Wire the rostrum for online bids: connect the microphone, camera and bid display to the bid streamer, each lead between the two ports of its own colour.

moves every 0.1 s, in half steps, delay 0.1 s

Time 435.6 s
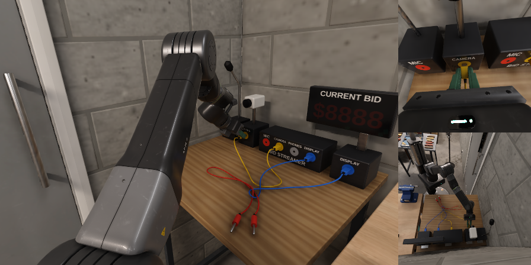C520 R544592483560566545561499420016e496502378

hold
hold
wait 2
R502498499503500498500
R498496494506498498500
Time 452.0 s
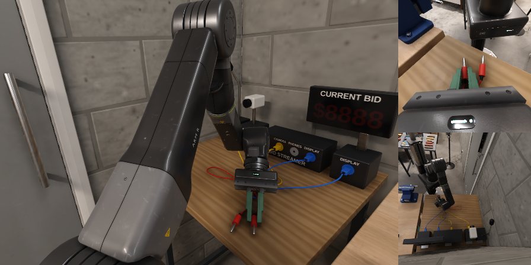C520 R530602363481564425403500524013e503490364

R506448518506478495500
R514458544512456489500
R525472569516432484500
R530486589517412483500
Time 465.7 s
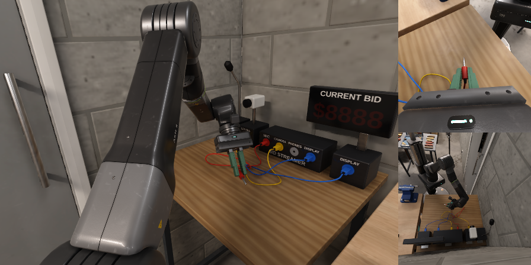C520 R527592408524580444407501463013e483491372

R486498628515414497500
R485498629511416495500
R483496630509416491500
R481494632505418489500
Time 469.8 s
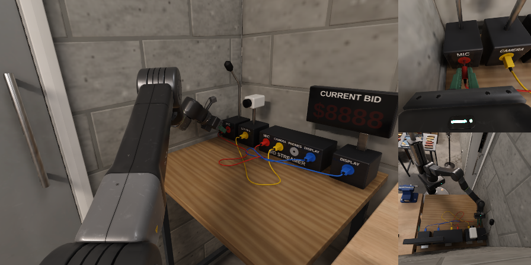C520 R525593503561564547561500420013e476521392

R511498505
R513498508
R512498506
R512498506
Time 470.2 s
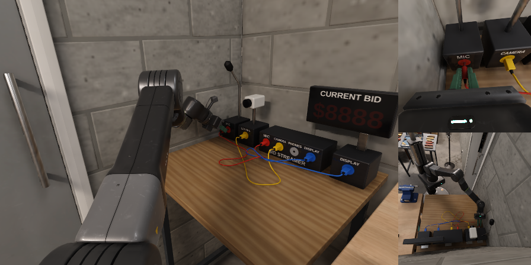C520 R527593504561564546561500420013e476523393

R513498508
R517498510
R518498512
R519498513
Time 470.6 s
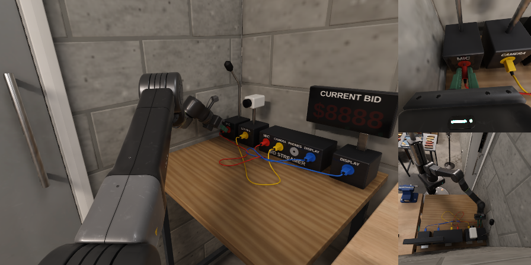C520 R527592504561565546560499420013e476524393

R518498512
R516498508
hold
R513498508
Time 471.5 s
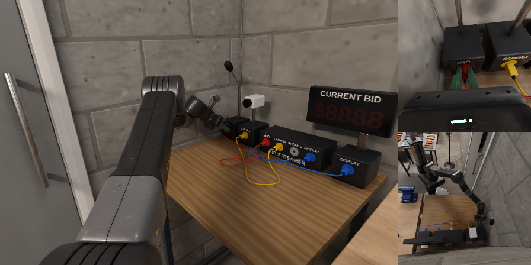C520 R529593506561564546561500420013e477525394

hold
hold
R500498497500500500513
R502498499
hold
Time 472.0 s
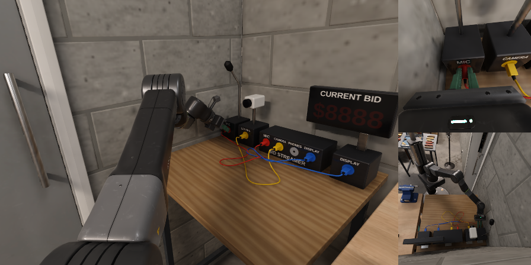C520 R529593506561564547561500421013e477525393

hold
R500496497
R499494496
R499488496
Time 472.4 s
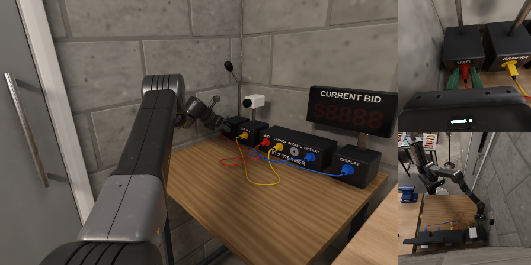C520 R529592506561564547561500421026e477525393

R498482497500500500533
R491476491
R486470483
R480456465497500500500
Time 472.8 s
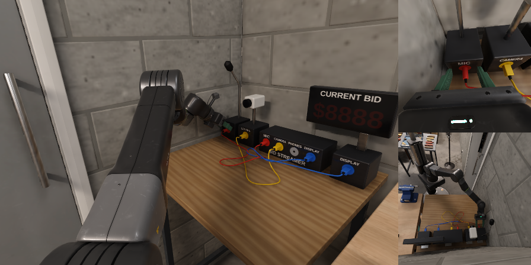C520 R527588504561564547561500421059e476520392

R476442446493500500500
R471436425491498501500
R471436412490496500500
R473434404490496500500
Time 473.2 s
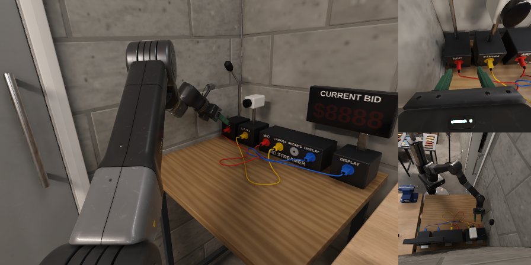C520 R521574489561566544562495422059e473500380

R473436401491496501500
R476436401492496503500
R478440408494496502500
R481452425496496501500
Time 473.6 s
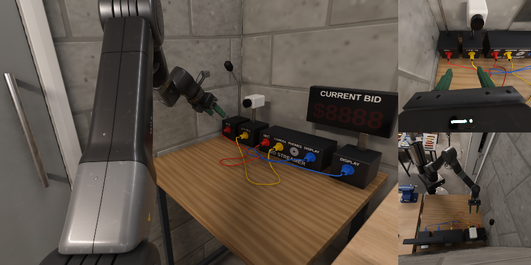C520 R516560468558569543565492425059e471480362

R484464447
R491480470
R497492485
hold
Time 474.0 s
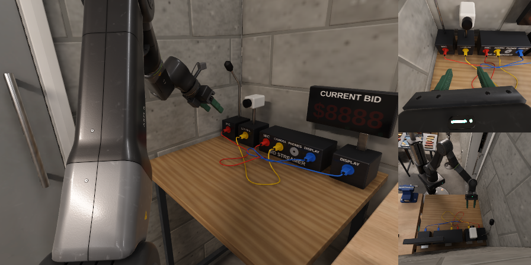C520 R513556461558569543566491425059e470475355

R500496497
R500496497500498500500
hold
R500498497500500500500
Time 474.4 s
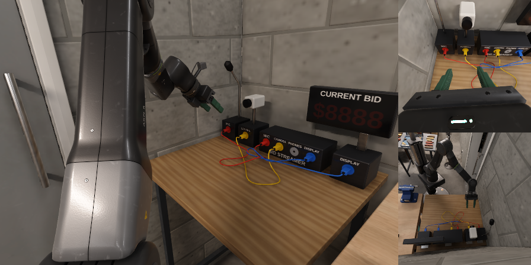C520 R513555461558569543567491426059e470475354

hold
hold
hold
hold
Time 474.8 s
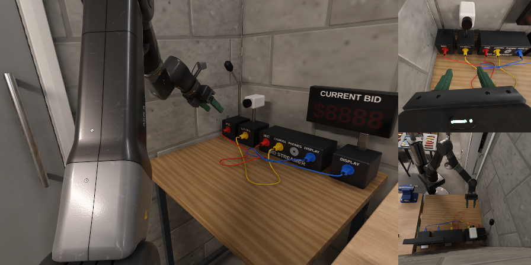C520 R513555461558569543566491426059e470475354

hold
hold
hold
hold
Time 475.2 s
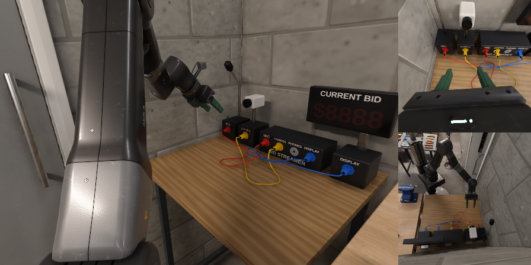C520 R513555461558569543566491426059e470475354

done
